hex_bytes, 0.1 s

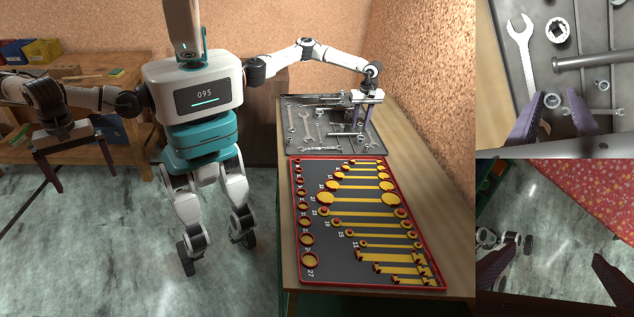R -444 529 596, 0 100 0, -90 0 -43, 128. L 513 748 1139, 0 100 1, -100 0 6, 41. Base. Camera 787, -3 63 78, 100 5 0

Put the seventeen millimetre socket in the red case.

8008008008008008000008007FF814800800800AEE800800800
